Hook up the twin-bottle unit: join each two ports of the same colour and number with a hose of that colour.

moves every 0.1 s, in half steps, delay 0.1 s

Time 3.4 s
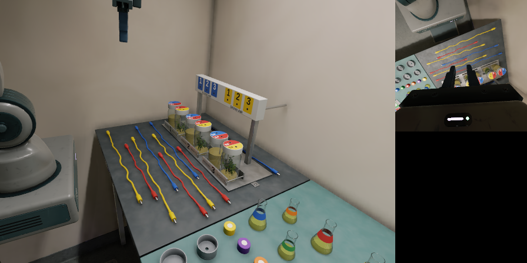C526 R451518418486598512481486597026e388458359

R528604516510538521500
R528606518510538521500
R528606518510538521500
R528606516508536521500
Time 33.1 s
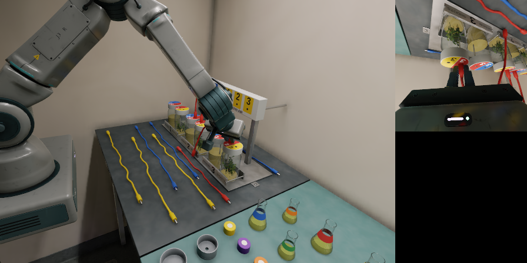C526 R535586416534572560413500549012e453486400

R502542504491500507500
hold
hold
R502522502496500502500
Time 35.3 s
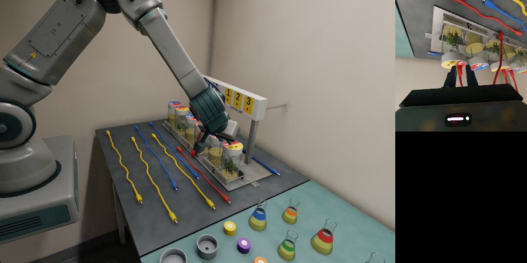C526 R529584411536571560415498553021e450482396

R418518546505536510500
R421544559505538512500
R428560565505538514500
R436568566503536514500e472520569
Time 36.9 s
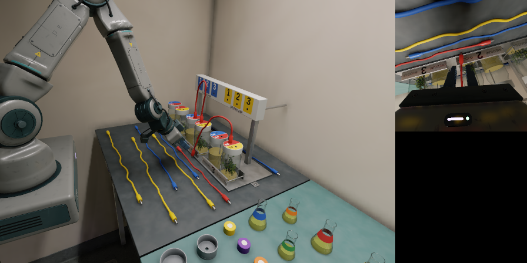C526 R497607438551575541455482588021e428484421

R528546524506500503500
R530546525506500501500e535552533
R524540520
R517528514
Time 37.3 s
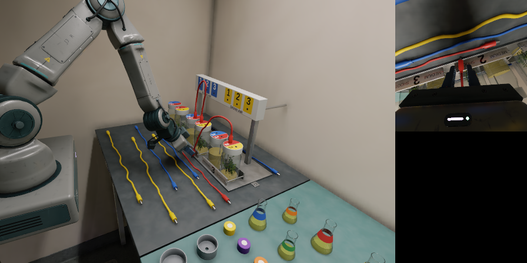C526 R502616442550574545456478587026e435492426

R509514507
hold
hold
hold
R500500500500500500474
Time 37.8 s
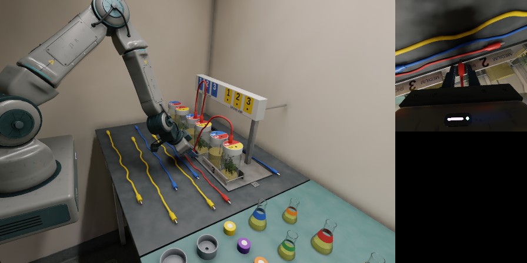C526 R504618444550574545456477587026e437496428

hold
hold
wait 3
R497486492
R492468483
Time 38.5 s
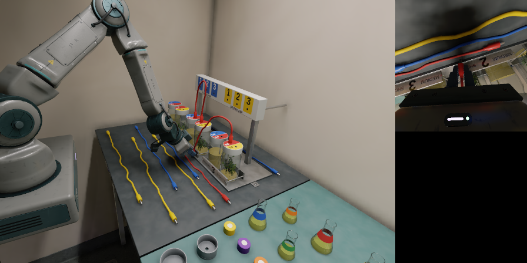C526 R504618444550574545456477587012e437496428

R490446473498500500500
R491430469496502498500
R497410470494502497500e452424438
R510394473491504495500e443418425
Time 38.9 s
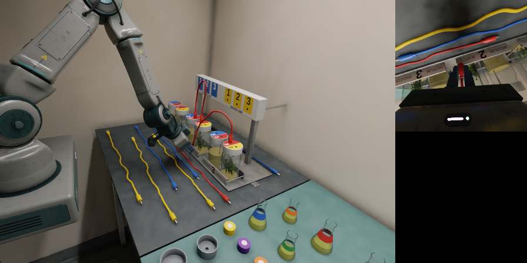C526 R502609439551574543456479587012e433487421

R534388477487506493500e452426418
R560392479487508491500e469444424
R584414476487508489500
R594436473489508489500
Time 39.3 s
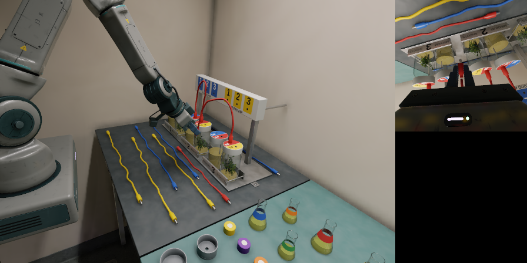C526 R508587434556575536458488590012e424472406

R588464472491506489500
R576482473493506491500
R551502481493504493500
R529512489
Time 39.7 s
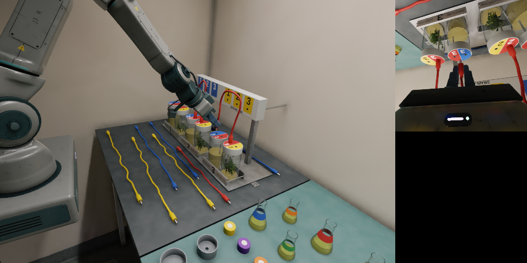C526 R525578429563573528462497593012e429472401

R510512497498500496500
hold
hold
R500500498
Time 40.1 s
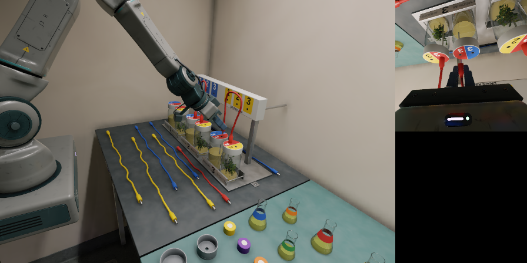C526 R529580428565572526463500593012e431475405

hold
R500506500500500502500
R498512500500500504500
R500516500
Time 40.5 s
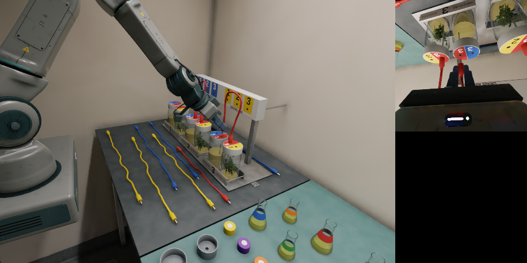C526 R529580427564572526463500593012e431475405

R500518500
R500520500
R500520500500500502500
R500522500
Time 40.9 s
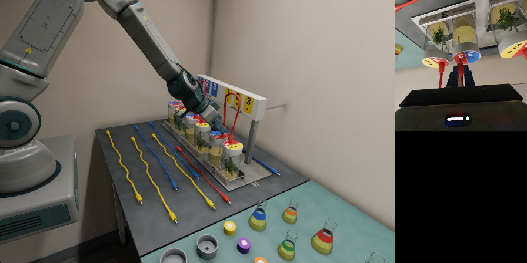C526 R529584427564573526463499593012e433476407

R500522500498500504500
R500522500
hold
hold
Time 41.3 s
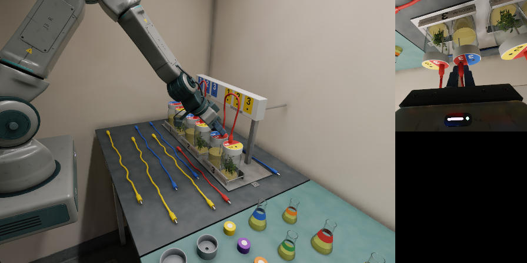C526 R529585427564573526463499593012e433477408

R502532502497500508500
R502542502495500510500
R502546502495500510500
R502544502
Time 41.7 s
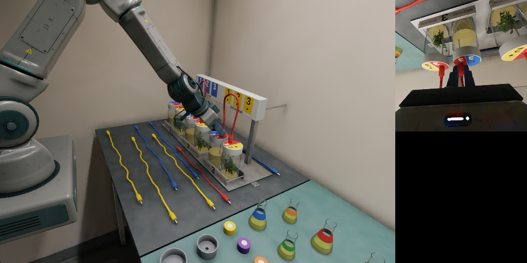C526 R529586427563573526463498593012e435478407

R502546502495500510500
hold
hold
R502526502496500504500
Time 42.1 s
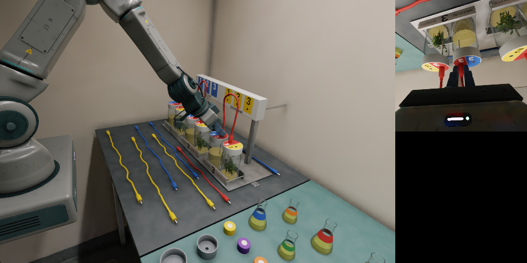C526 R529586427563573526463498593012e435478407

R502512502498500500500
R500502502500500498500
R500494500
hold
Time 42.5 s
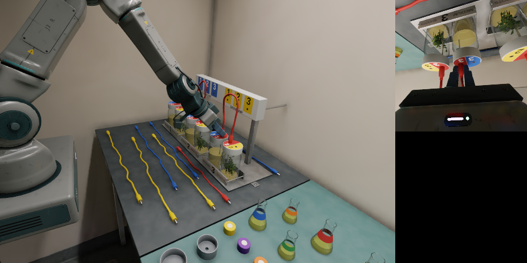C526 R529586427564573526463499593012e433478408

hold
R502492500502500498500
hold
hold
R500496502500500500510
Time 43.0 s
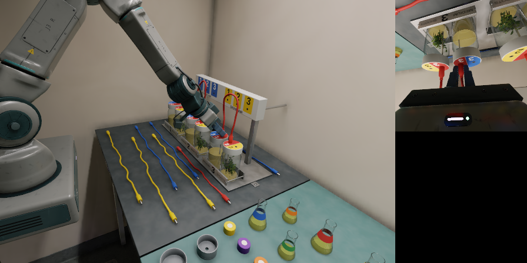C526 R529586427563573526463499593012e433478408

R500498502500500500509
hold
R500504500
hold
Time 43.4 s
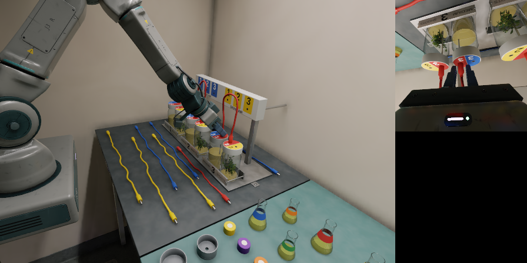C526 R529586428563573526463499593021e434478408

hold
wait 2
R481496492e482494504
R464490483500502502500e470484497
R453484472503514508500
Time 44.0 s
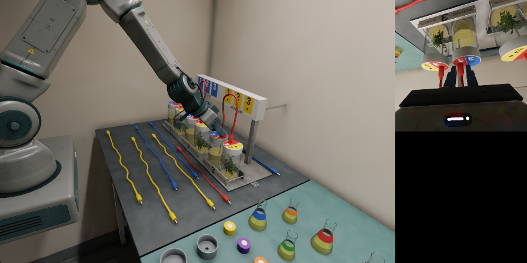C526 R528586427563573526463499593021e433477408

R454484462505528516500
R457494446508540521500
R458504432508548525500
R457516422508550525500
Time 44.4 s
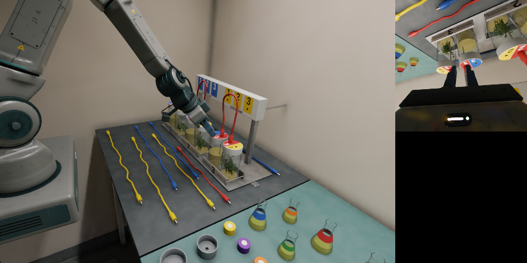C526 R519583419560578518480493598021e427471400

R458526417508550525500
R458536415508550525500
R458540413510550525500
R456544414510548525500
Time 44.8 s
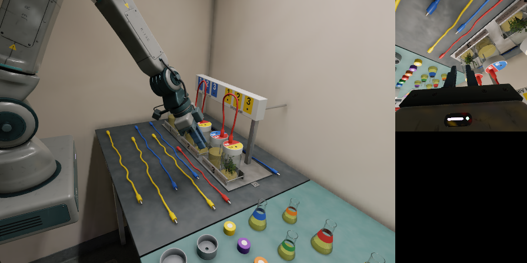C526 R510588403549587504517487598021e429468389

R456546416510548525500
R459548419508548525500
R459550421508548525500
R459548425508546525500
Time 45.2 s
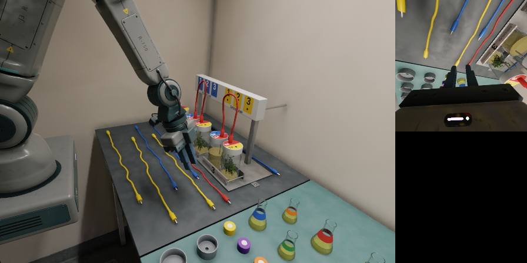C526 R501598384531595495555487582021e437469378

R462542431506546526500
R467536441506540526500
R474530452504534522500
R478524462501526516500
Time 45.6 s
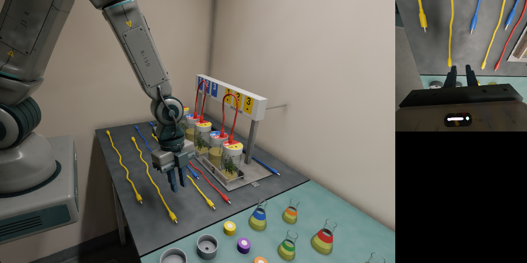C526 R494606372514599493577494564021e443471372

R483516471501518510500
R491508485
R495504492500502502500
hold
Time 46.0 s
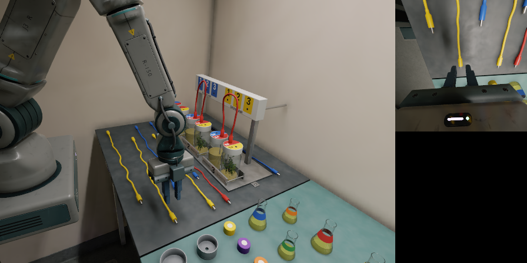C526 R491609365505600493585500552021e447473368

R500500500
R502502500500500500505
R502518500
R502540498
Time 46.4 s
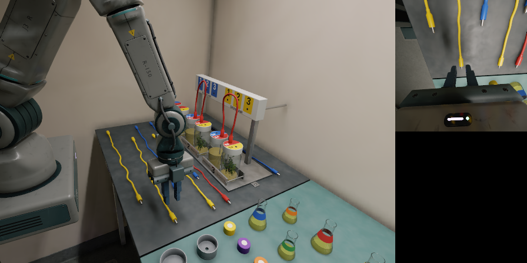C526 R490610365504600493585500552023e447474368

R504556496
R504560496
R502550498
R500536498
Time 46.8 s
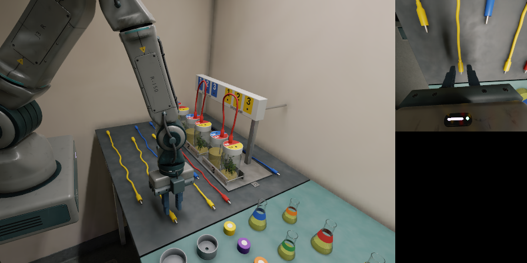C526 R491620365504600493585500552026e456480369

R500518498
hold
hold
R500500500500500500474
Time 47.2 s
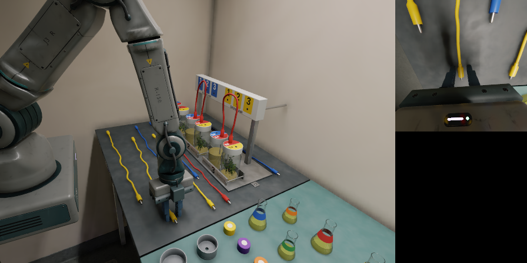C526 R491624364504600493585500552026e460483370

hold
hold
hold
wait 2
R500486500500498500500
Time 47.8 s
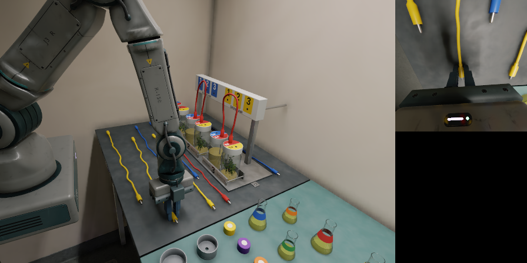C526 R491624364504600493585500552012e460483370

R502470504500494500500
R504454520500486500500
R507448535500478500500
R513440557500470502500e458468504
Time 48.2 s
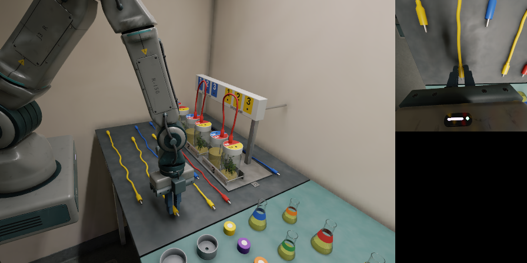C526 R492618367505600493582500558012e455480370

R516436571500464502500e458470504
R519432581500462502500
R522432586500460500500
R524432590500460500500
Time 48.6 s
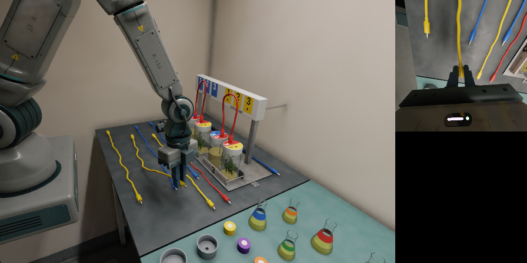C526 R496603384506600494562501579012e445472372

R526432590500458502500
R526432590500458502500
R528434590502458502500
R530436590502460500500
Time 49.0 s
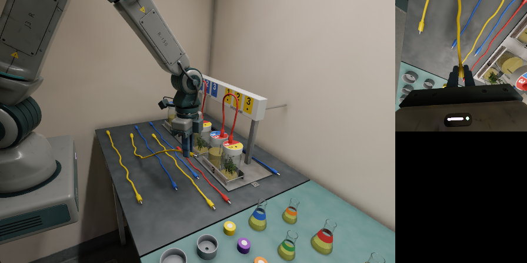C526 R501589402506600496536501593012e441470375

R532438587500458500500
R534440585500456500500
R536442585500456500500
R540444583502456500500
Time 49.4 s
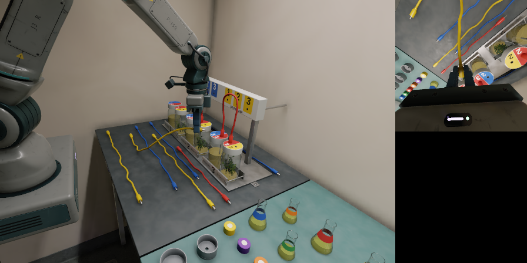C526 R507578418507600498510501600012e441471377

R544446584502454500500
R549452580500454500500
R555460577500454500500e552540521
R560474569502454500500
